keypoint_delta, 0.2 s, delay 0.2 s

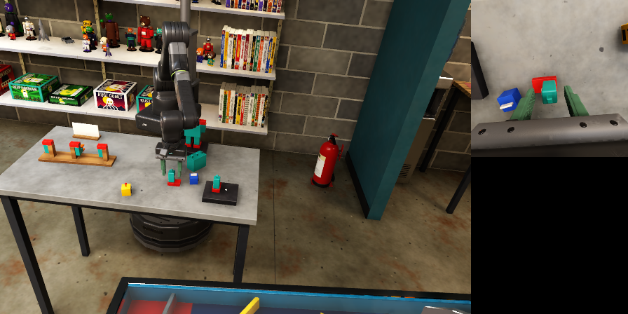R -182 798 1105, 0 100 0, -100 0 5, 49. Base. Camera 852, 5 54 84, 100 -8 0

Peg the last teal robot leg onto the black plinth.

R500521500501500500501500500 B500500500
